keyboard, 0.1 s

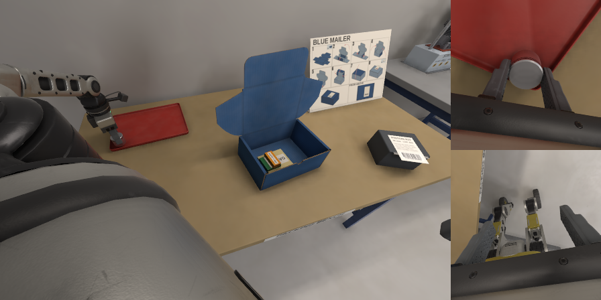R 293 210 33, 0 100 -1, 73 0 -68, 91. L -411 487 493, 0 100 0, 57 0 -82, 43. Base. Head 43 49. Camera 523, 0 75 66, 100 0 0

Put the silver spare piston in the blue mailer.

L> d1 r12 x4
